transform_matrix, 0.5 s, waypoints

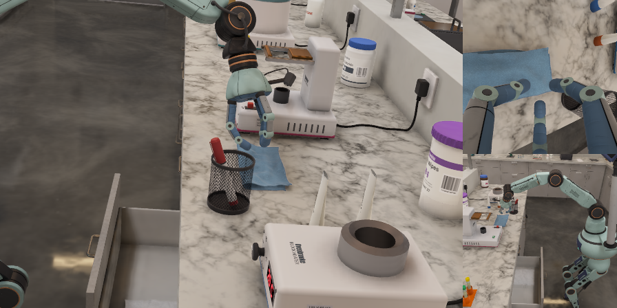R 672 -162 978, 25 -45 -86, -55 -80 26, 32, tips 0 -24 147, 21 12 146, -20 12 147. Camera 492 -1365 1488, 10 91 -41, 99 -6 10
matrix: 0.798 -0.547 0.253 0.672 -0.403 -0.797 -0.450 -0.162 0.447 0.257 -0.857 0.978; gripper: 0.032; thumb: 0.000 -0.024 0.147; index: 0.021 0.012 0.146; middle: -0.020 0.012 0.147

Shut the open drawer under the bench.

matrix: 0.799 -0.547 0.250 0.661 -0.405 -0.797 -0.448 -0.104 0.445 0.257 -0.858 0.991; thumb: 0.000 -0.023 0.147; middle: -0.020 0.012 0.146
